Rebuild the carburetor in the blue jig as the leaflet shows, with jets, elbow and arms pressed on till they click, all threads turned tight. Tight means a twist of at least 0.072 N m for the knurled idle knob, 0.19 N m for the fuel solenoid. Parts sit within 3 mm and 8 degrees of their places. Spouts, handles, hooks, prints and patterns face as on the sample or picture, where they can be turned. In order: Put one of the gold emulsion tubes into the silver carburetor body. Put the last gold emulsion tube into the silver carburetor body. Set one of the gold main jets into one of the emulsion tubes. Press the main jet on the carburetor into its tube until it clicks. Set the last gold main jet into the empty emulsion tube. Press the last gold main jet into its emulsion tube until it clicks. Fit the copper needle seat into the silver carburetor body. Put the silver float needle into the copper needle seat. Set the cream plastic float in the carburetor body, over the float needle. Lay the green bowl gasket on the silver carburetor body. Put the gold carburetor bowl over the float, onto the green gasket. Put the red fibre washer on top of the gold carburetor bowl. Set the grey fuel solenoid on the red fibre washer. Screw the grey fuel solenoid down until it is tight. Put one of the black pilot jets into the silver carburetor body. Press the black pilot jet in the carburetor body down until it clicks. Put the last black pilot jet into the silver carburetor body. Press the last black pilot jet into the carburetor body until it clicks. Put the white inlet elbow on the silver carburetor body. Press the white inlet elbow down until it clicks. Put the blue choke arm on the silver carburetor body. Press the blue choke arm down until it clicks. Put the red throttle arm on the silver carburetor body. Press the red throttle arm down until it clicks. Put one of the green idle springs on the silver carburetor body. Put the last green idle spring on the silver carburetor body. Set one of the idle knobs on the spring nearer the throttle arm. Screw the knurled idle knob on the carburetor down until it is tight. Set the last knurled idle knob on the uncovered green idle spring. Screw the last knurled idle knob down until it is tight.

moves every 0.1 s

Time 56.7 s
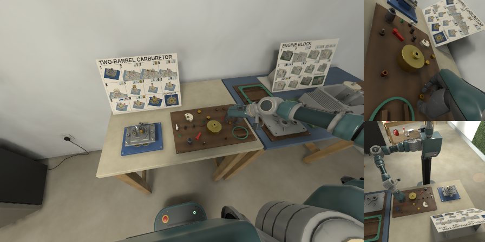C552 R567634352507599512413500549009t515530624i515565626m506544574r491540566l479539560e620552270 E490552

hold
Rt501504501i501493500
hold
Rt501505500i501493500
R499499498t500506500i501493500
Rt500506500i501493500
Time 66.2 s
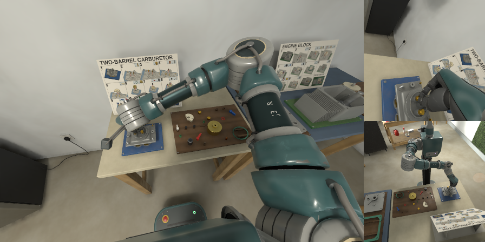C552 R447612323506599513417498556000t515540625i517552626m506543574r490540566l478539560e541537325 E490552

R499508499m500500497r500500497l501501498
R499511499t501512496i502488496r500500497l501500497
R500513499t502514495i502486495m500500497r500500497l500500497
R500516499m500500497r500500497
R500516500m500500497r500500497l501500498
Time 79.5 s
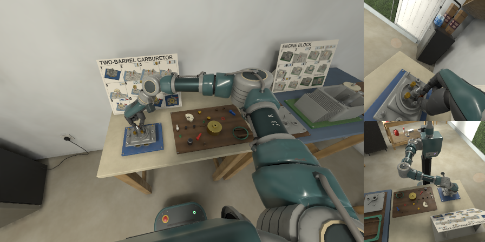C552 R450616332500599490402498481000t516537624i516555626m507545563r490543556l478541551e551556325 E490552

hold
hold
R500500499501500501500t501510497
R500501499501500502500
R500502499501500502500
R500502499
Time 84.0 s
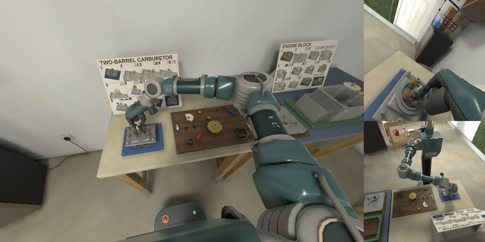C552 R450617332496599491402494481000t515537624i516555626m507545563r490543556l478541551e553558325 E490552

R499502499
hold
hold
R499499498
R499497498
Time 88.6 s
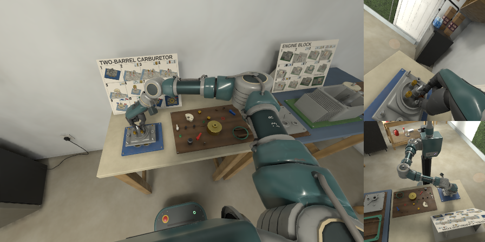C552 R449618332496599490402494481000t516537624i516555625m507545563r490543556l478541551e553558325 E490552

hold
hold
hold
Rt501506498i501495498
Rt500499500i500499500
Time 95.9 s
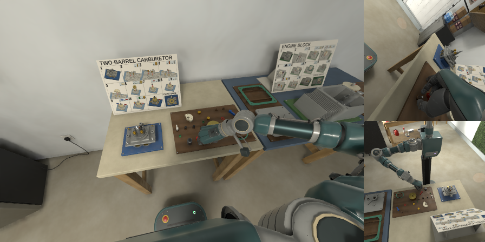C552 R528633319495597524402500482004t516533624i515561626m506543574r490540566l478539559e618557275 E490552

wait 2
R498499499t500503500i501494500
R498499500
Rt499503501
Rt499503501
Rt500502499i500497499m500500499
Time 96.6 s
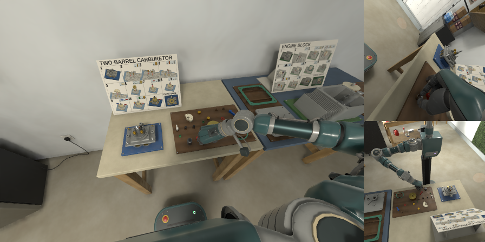C552 R527633319495597524402500482000t515535625i516555626m506543574r490540566l478539559e618557276 E490552

Rt500502500i499500500m500501500
hold
Rt500502500i500501500m500500501
hold
hold
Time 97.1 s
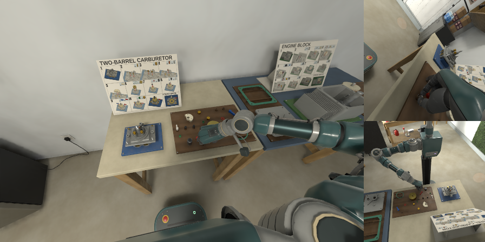C552 R527633319495597524402500482000t515537625i516556626m506544574r490540566l478539559e618557276 E490552

hold
Ri500499500
hold
hold
Rt500501499
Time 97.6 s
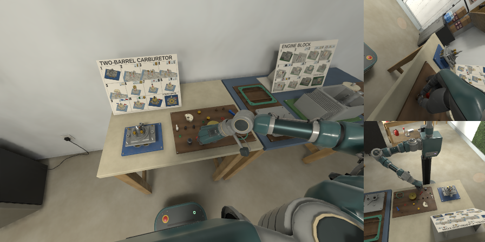C552 R527633319495597524402500482000t515538625i516556626m506543575r490540566l478539559e618557276 E490552

Rt500504499i501495499m500500499r500500499
Rm500500497r500501498l501501499
Rl501501498
Ri500497499m500500497r500501498
Rr500500498l500500498
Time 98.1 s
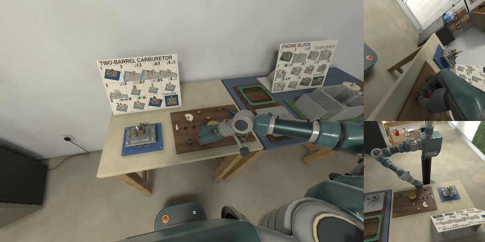C552 R527633319495597524402500482000t515538625i516555626m506544572r490541564l479539558e618557276 E490552

hold
hold
R499499499
R499498499
R499496499
R499495499
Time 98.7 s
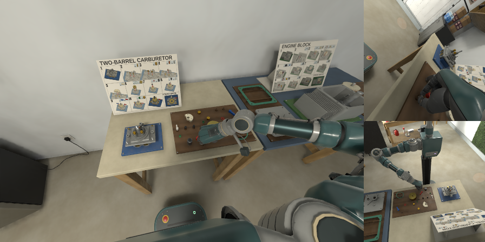C552 R527632319495597524402500482000t515538624i516555626m506544571r490541562l479539556e618557276 E490552

R499493499
R498490499
R492482499
R484473501
R472470503e491492521
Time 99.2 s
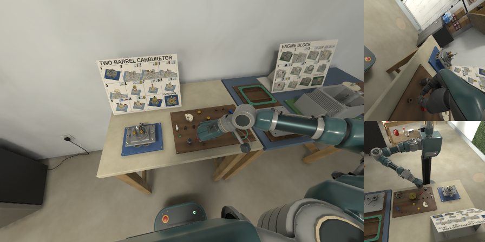C552 R524624320495597524402500482000t515538624i516555626m506544571r490541562l479539556e617555277 E490552

R461472505
R454476506500499501500
R451480506
R451482506e470491540
R451482505e467490538
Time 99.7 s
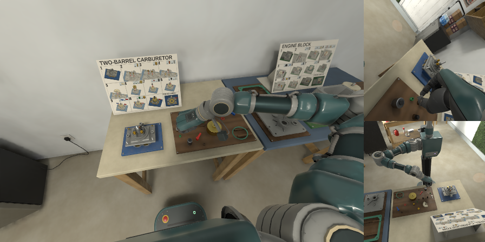C552 R502612323495597524402499481000t515538624i516555626m506544571r490541562l479539556e604551297 E490552

R451482505e465489535
R452482505501500501500e461491532
R452481506e460491529
R452482506500500501500e459490526
R451483506e458490523
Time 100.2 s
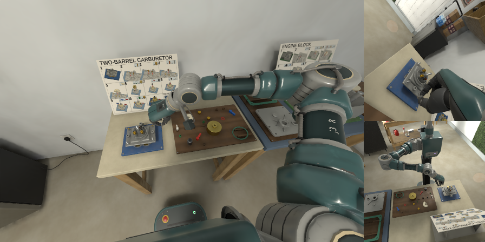C552 R479604326494597524402499481000t515538624i516555626m506544571r490541562l479539556e582545315 E490552

R451483505e457491520
R452489505501500502500e456495517
R454497506e458500514
R466512504e468507510
R480522502e481512506
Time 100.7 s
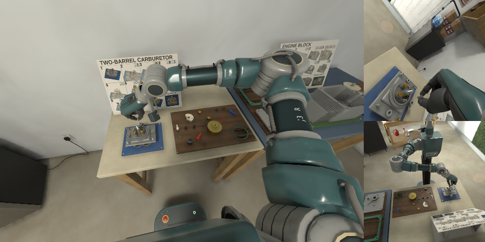C552 R453600330493597524402498481000t515538624i516555626m506544571r490541562l479539556e561543323 E490552

R492522500
R498515499
R500509499
R499504499
R499501499
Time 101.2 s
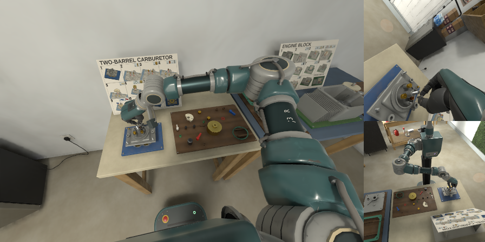C552 R451607331492597524402497481000t515538624i516555626m506544571r490541562l479539556e558547324 E490552

Rt501504499m500500499
hold
hold
R499505500499500501500
R498511501499500503500
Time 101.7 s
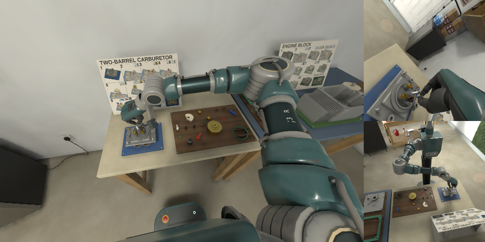C552 R451608331492597524402496481000t515539624i516555626m507544570r490541562l479539556e558548324 E490552

R498513502499500503500
R499511501499500502500
R499506500
R499503499500500501500
hold
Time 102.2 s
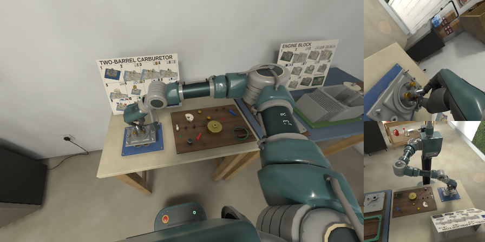C552 R450613331488597522402492481000t515539624i516555626m507544570r490541562l479539556e559552324 E490552

hold
R499499499
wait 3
R499500499
R499501499
R499502499
R499502500
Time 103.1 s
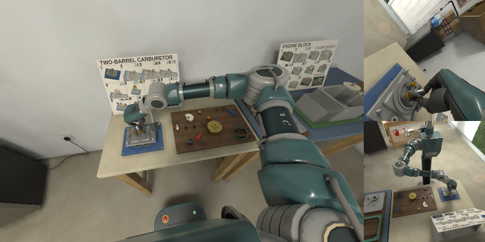C552 R450613332488597523402492481000t515539624i516555626m507544570r490541562l479539556e559552324 E490552

hold
R499501498
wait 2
R499500499
hold
R499501499
hold
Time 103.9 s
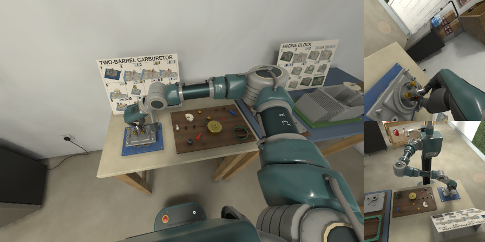C552 R450614332488597522402492481000t515539624i516555626m507544570r490541562l479539556e559553324 E490552

hold
hold
hold
R500501499
R500502499
R500503499
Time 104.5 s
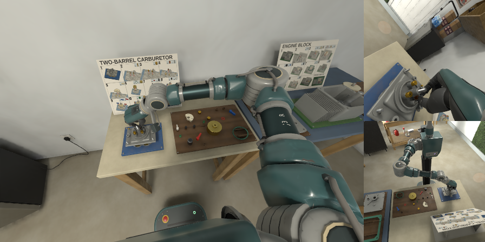C552 R450615332488597522402492481000t515539624i516555626m507544570r490541562l479539556e559553324 E490552

hold
hold
R499500498
hold
hold
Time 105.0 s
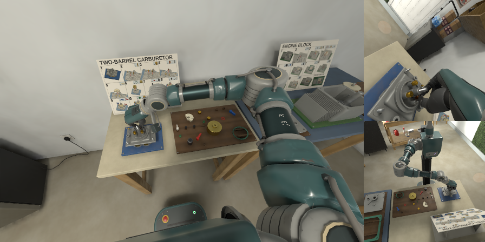C552 R450615332488597523402492481000t515539624i516555626m507544570r490541562l479539556e559554324 E490552

hold
Rt501502499
Rt500501500i500499500
R500500499t500499500i500501500
Rt500499500i500501500
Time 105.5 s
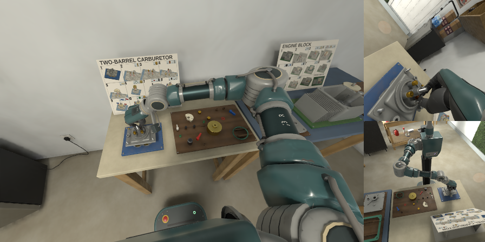C552 R450615332488597523402492481000t515538625i516556626m507544570r490541562l479539556e559554324 E490552

Rt500498500i500502500
Rt500497500i500503500
Rt500495500i499504500
Rt500495500
Rt500496500
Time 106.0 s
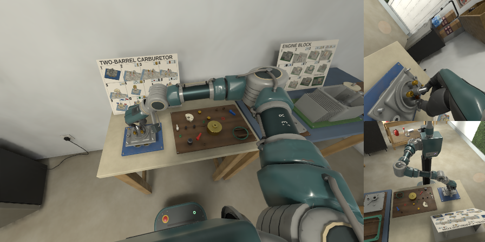C552 R450615332488597522402492481004t514533624i515560626m507544570r490541562l479539556e559554324 E490552

Rt501497500
hold
hold
R499501499
R499500498t501500500
R499499498t501501500
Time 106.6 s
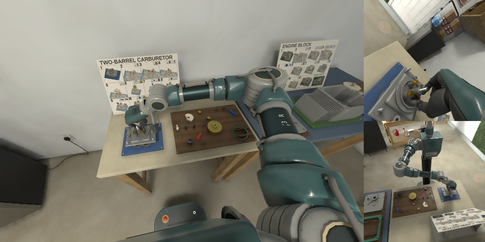C552 R450615332488597522402492481006t515531624i515560626m507544570r490541562l479539556e559554324 E490552

R499496498
R499494499t501502500
R499490499
R499487499
R499491498t500501500m500500502r500500502l500500501e499492500
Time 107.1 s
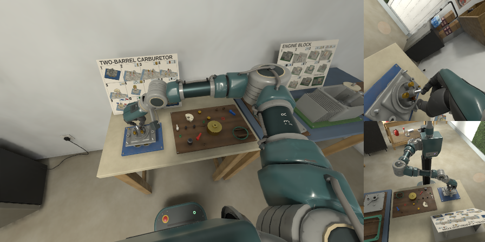C552 R450611332488597523402492481004t516533624i515560626m507544570r490541562l479539556e559552324 E490552

Rl500500502
Rm500500502r500500502
Rt499500500i500500499m500500502r500500502l500500502
Rm500500502
Rm500500502
R502498500t500495500i500505500
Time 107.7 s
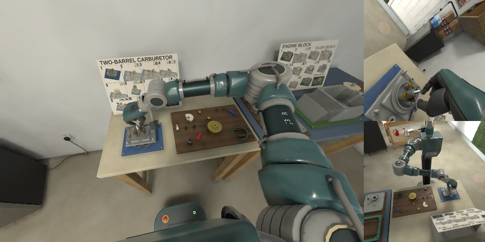C552 R450611332488597522402492481004t515533624i516560625m507544574r490541566l478539559e559550324 E490552

R506494502t500489500i499511500
R515495507499503500500t500485500i499516500
R525500511498507499500t500483500i500517500
R531505515496511499500t500482500i500517500
R533508516495515499500
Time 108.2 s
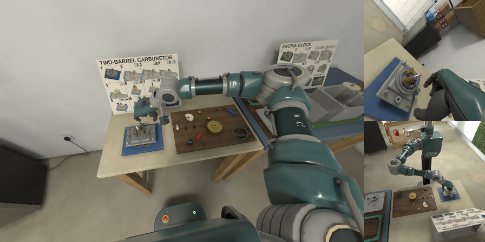C552 R462611338491598520401492494039t515510625i515584625m507544574r490541566l478539559e568551321 E490552

R533509516494518498500e523500491
R532509516494518499500e521500491
R532509516494518499500e521502490
R533510516493518500500e522504489
R533509516494518500500
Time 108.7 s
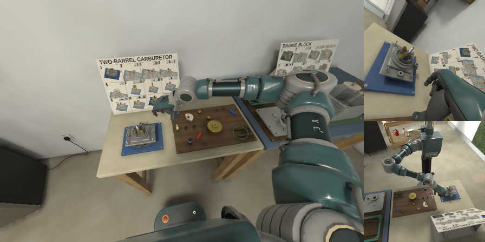C552 R480616347497600509404495528044t515506624i515587625m507544574r490541566l478539559e581551316 E490552

R533509516494518501500
R533510515494518501500
R533509516494518501500
R533509516494518502500
R534510517495518503500e517503487
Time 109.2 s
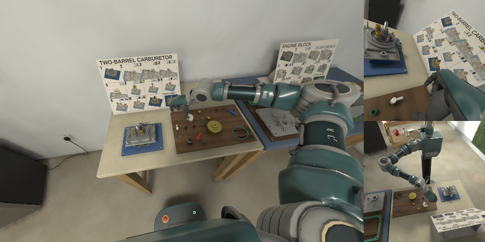C552 R498621356496600498419498559044t515506624i515587625m507544574r490541566l478539559e591555309 E490552

R533510516495518503500
R531511515495518503500
R526511512495516503500
R517511507496513503500
R508508503498509502500
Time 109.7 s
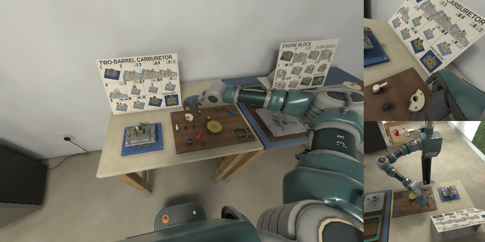C552 R511627362489599492439500579044t515506624i515587625m507544574r490541566l478539559e598557303 E490552

R501505500
R499501499
hold
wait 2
R497506497
R495512495
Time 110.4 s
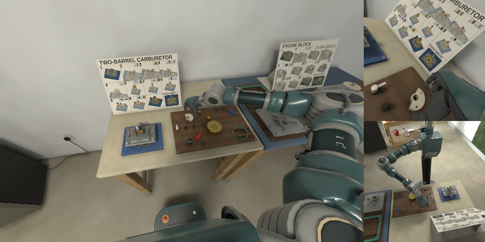C552 R511629362489599492440500580044t515506624i515587625m507544574r490541566l478539559e598558303 E490552

R495514496
R497511497
R499507498
R499503498
R499501499
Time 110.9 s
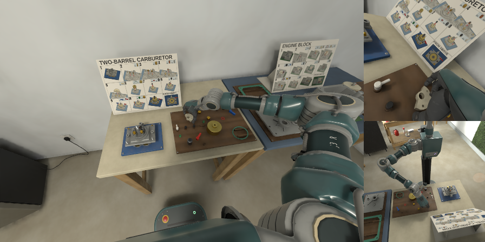C552 R510634361489599492440500580044t515506624i515587625m507544574r490541566l478539559e597560304 E490552

hold
hold
hold
Rt500506500i500494500
hold
Ri500495500
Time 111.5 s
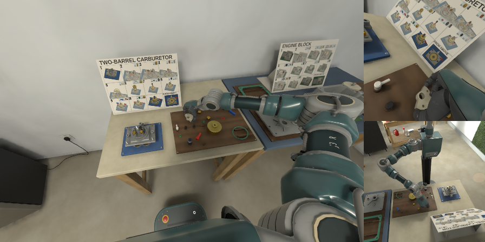C552 R510635361489599492440500580037t515511624i515582625m507544574r490541566l478539559e597561304 E490552

Rt500504500i500495500
Ri500495500
Rt501500500i500498500
Rt501505500i501495500m500500499r500500499l501500499
Rt501510499i501491499m500500497r500500497l501500497
Rt500512499i501490499
Rt500513499i501488499m500500497r500500497l501500497
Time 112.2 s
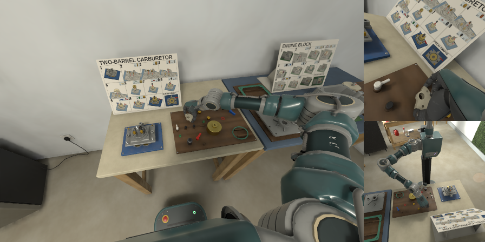C552 R510634361489599492440500580034t515512624i515580625m507544572r490540563l479539557e597561304 E490552

Rm500500497r500500497l501501498
Ri501488499m500500497l501501498
Rm500500497r500500497l500500498
R499496498
R498491498m500500497r500501497l500500498
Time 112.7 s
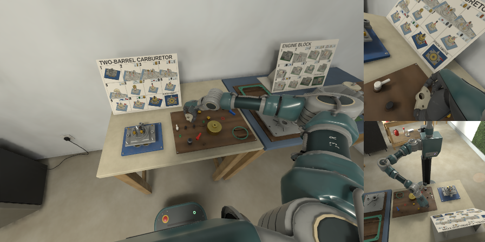C552 R510634361489599492440500580034t515512624i515579625m507544568r490540560l479540554e597560304 E490552

R494483496500498500500e500491501
R488477493500493500500m500500497r500501498l500501498e498487503
R479475488500488499500
R469475483500485499500
R462476479500482500500m500501499r499501499l500501499
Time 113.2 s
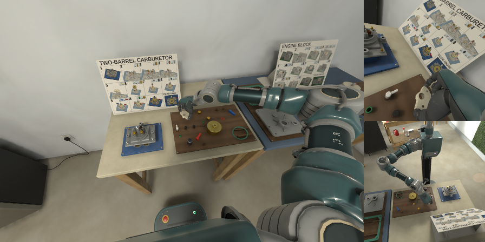C552 R504625358490599491431500572034t515512624i515579625m507544564r490541557l479541551e594556306 E490552

R460478478500481500500
R460480477500482500500e479492516
R460481477500482500500
R459480477500482500500
R460480478500482500500
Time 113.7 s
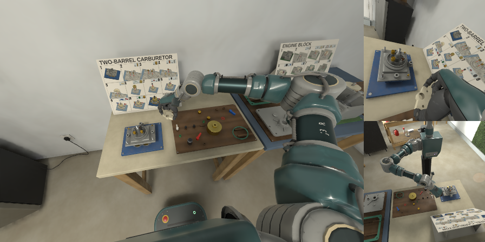C552 R481612345494599488409500542035t515512624i515579625m507545563r490542556l478542551e583551315 E490552

R460480478500482500500
R460481477500482501500e469496514
R460481477500482501500e467495513
R459482477500482500500e462496513
R462486478500482500500
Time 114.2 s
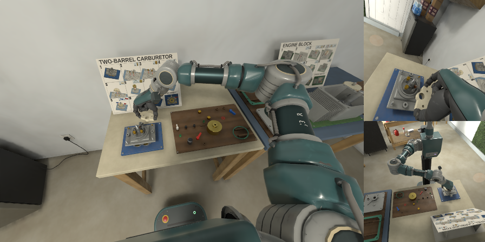C552 R460601333498599487400499509035t515512624i515579625m507545563r490542556l478542551e565548322 E490552

R467493481500482500500
R478502487500483500500
R488508493500486500500
R496511497500491501500
R499512498
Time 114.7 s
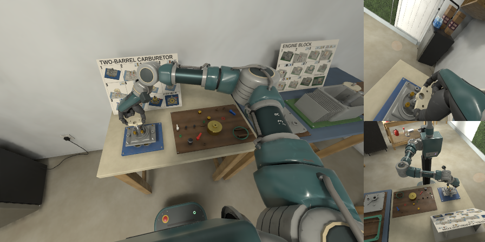C552 R451602328502599486401499483035t515512624i515579625m507545563r490542556l478542551e553554325 E490552

R500512498
R499512498
R499509499
R499505500500500499500
hold
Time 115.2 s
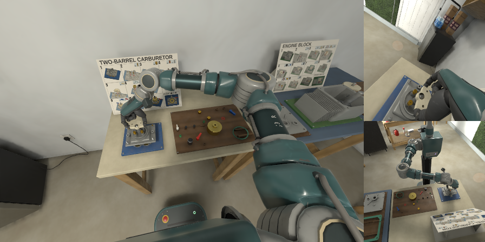C552 R451608328501599486402499481035t515512624i515579625m507545563r490542556l478542551e553557325 E490552

R499501498
hold
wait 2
R499500499
R499502500
R499503499500501500500
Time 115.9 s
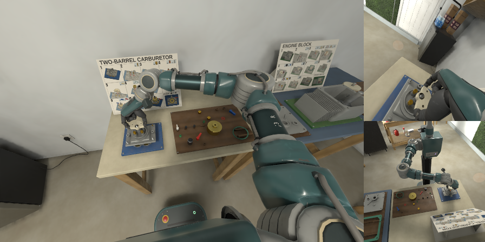C552 R450609328502599486402499481035t515512624i515579625m507545563r490542556l478542551e552557325 E490552

R499503499e500498500
R499502499
R499501499
R499502499
R499502499
